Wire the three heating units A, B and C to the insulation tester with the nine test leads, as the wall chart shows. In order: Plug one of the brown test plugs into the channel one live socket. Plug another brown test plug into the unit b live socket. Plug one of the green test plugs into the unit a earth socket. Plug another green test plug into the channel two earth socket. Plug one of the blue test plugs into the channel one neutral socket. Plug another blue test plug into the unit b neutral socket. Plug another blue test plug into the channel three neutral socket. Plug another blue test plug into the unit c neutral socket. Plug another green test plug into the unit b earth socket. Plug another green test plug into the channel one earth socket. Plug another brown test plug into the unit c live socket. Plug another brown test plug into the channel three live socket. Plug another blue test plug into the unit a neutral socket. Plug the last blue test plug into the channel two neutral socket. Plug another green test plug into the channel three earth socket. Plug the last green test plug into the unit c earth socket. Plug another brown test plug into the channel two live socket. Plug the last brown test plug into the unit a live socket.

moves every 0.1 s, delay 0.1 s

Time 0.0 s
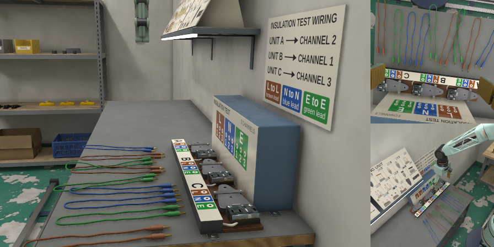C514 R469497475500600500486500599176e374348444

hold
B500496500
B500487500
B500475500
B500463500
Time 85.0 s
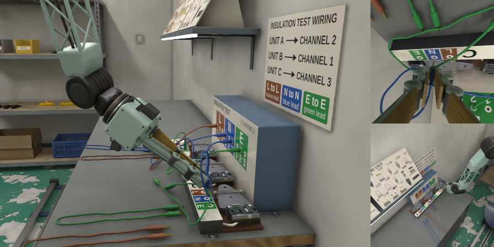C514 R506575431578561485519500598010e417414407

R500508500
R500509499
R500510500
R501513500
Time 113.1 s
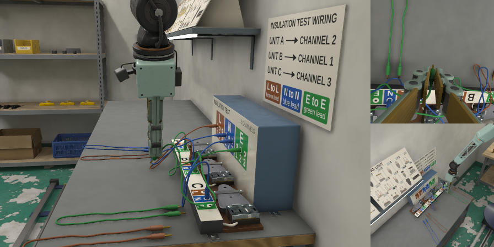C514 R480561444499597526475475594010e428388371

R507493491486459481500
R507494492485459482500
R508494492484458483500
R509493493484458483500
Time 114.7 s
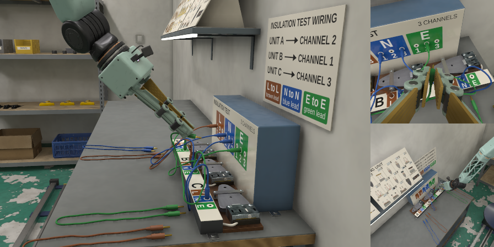C514 R498551454572569503490515402010e405392395

R529517518489482490500
R533523511496491495500
R533523507
R529518505501498499500
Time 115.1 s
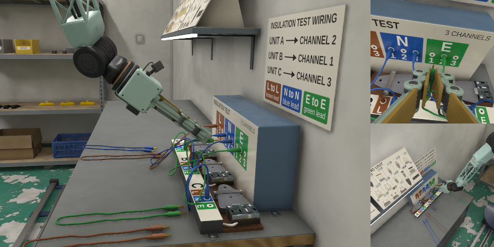C514 R511558461579561510512500401010e411403402

R524511504
R515504503
R506501502
R502500500500499499500
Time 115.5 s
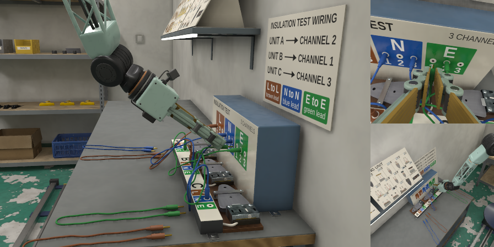C514 R520562462579560511513500401010e418409403

hold
R500501500
R501501501
R504500501500499499500
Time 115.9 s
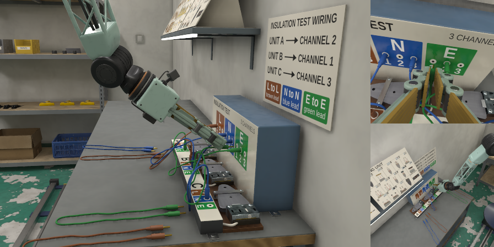C514 R520562462579560511514500401010e419410403

R507499501501498499500
R508499501501498499500
R509500501
R509500502
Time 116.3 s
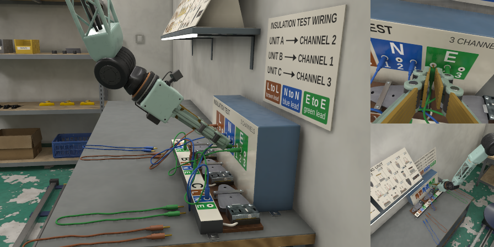C514 R523562463580559513516500401010e420410402

R511500502
R513501502
R514501502
R514502502
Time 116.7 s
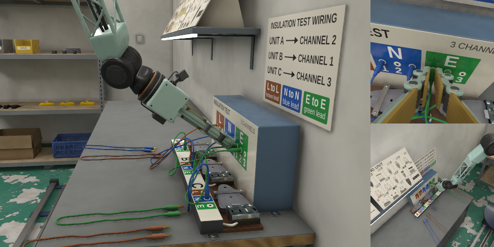C514 R526562463579559513516500401010e422412402

R513502502
hold
R508501502
R501500500
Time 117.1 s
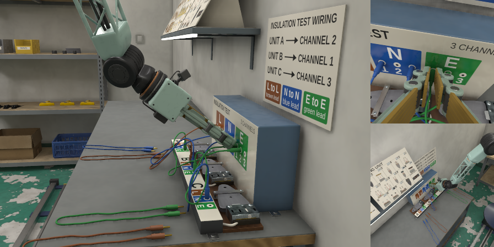C514 R527562463579560513517500401010e423411401

R498499500
hold
hold
R500500499499501500510
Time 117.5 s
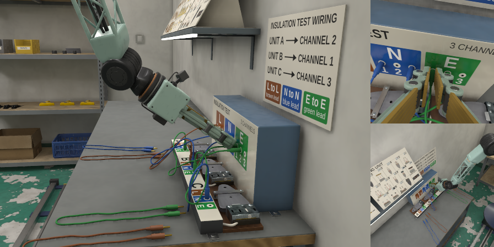C514 R527562463580558513517500401010e423412402

R499500499
hold
hold
hold
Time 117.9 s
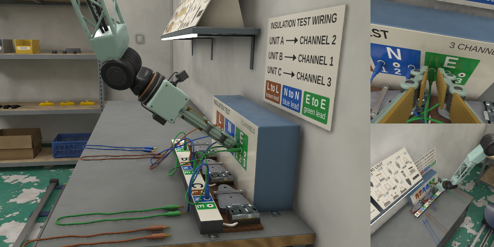C514 R526562463580558513516500401020e422412402

hold
R499498500
R493492499
R485485498
R475478497
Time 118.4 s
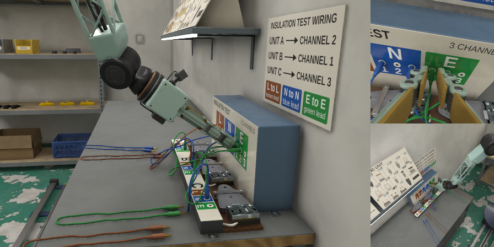C514 R525561463580558513516500401020e421411402

R466476495
R458476493
R455480489500501501500
R456489479
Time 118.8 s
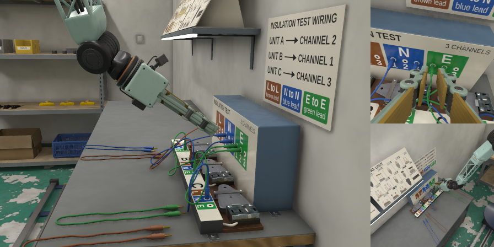C514 R511550461580558514517500401020e411399399

R461499468499501501500
R469510460
R476517455499501502500
R479520454
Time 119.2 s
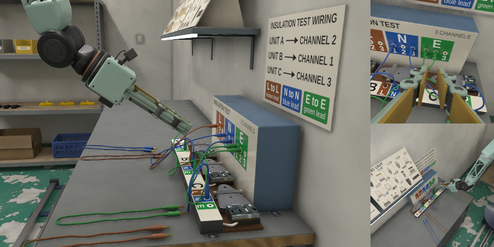C514 R494549448580558514517501401020e403391396

R480520453
R480521453
R480521452498501502500
R479521453
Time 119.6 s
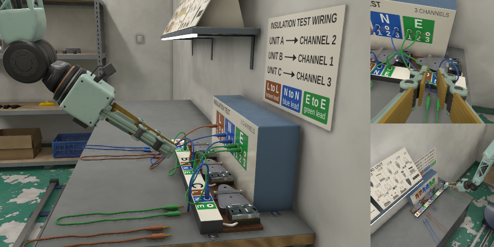C514 R485557428579559515518501402020e405392395

R480522454
R481526458
R484531462498502501500
R487537470
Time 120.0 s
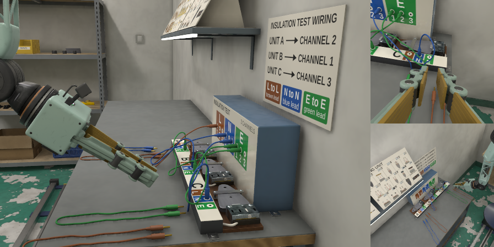C514 R476566409578560515518501402020e410397397

R490538478499501501500
R493532486
R496522492
R498511497
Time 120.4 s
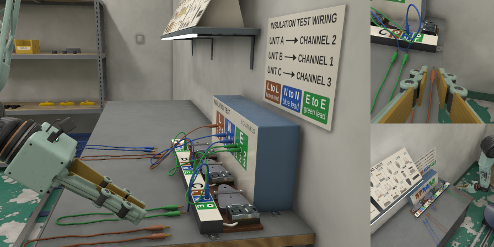C514 R471581399578561514517501402020e418414407

R499503500
hold
hold
R509502501
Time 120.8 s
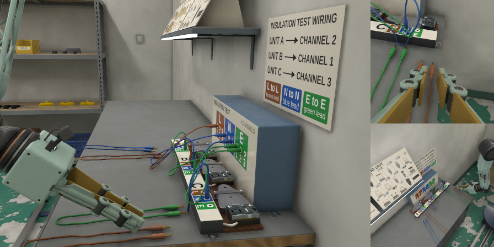C514 R471584398578561514517500401020e419417409

R517504502500500499500
R520510503
R516514503
R510515501
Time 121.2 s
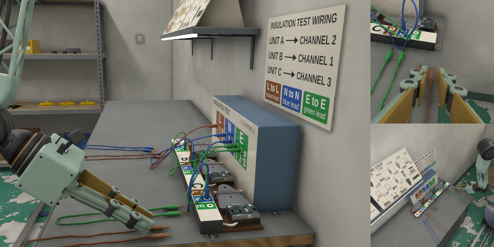C514 R476586399578561513517500401020e424419407

R504513500500500499480
R500507500
hold
hold
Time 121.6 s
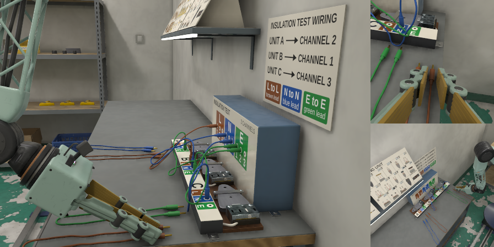C514 R479591399579560513517500401019e427425409

hold
hold
R501499500
R501491500501501501500
R500480501504503502500
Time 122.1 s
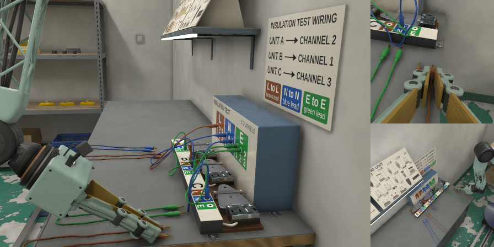C514 R479591399579560513517500401010e427425409

R499470503514511504500
R499466505524520507500
R499468507530526509500
R499471509533528510500
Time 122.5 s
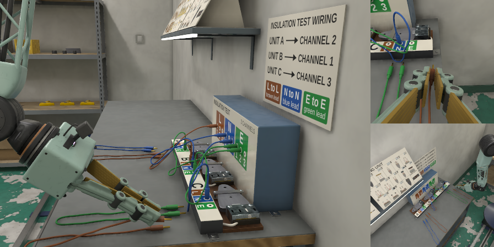C514 R479580401578562513499521402010e422411401

R500474511534530509500
R502475512534531509500
R504479515534531509500
R507483516533531510500
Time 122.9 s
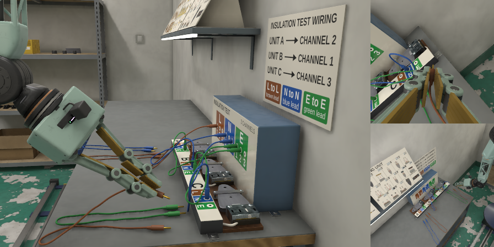C514 R479568405574566511455561435010e414394392

R511487519533532509500
R513490522533533509500
R515492524532533509500
R516492525531533508500
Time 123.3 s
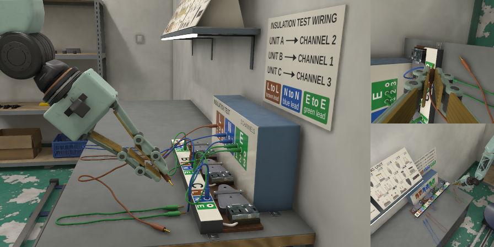C514 R483562413569571510428570501010e410386385

R516492526531534508500
R517492527531534508500
R517491527531535507500
R517493527529534507500
